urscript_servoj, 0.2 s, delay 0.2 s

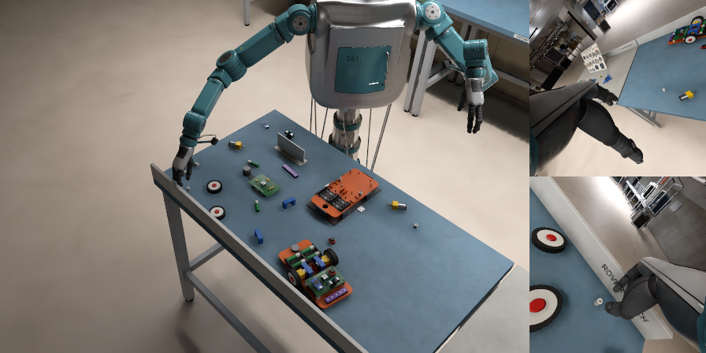R joints 14 59 -10 55 53 -37 15, 423 -687 53, 3 -2 -100, 82 -58 4, 13, tips 15 27 124, 15 66 126, 7 43 74. L joints 45 38 -15 122 41 -110 32, 467 279 327, 0 0 -100, -100 0 0, 96, tips 15 12 123, 21 -106 124, 4 -106 125. Torso joints 430. Base. Camera 1809 -462 1389, -72 4 -69, 6 100 0
servoj([0.2367, 1.0284, -0.1697, 0.9602, 0.9262, -0.6426, 0.2677]) # right
rq_move(221) # right
set_thumb([0.015, 0.027, 0.124]) # right
set_index([0.015, 0.066, 0.126]) # right
set_middle([0.007, 0.043, 0.074]) # right
servoj([0.7781, 0.6714, -0.2628, 2.1301, 0.7217, -1.9232, 0.5651]) # left
rq_move(0) # left
set_thumb([0.015, 0.012, 0.123]) # left
set_index([0.021, -0.106, 0.124]) # left
set_middle([0.004, -0.106, 0.125]) # left
set_torso([0.430])
set_base([0.000, 0.000, 0.0000])

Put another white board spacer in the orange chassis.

servoj([0.2421, 0.9761, -0.1840, 0.9256, 0.8631, -0.5896, 0.2986]) # right
set_thumb([0.015, 0.028, 0.124]) # right
set_middle([0.006, 0.043, 0.074]) # right
set_base([0.000, 0.000, -0.0002])
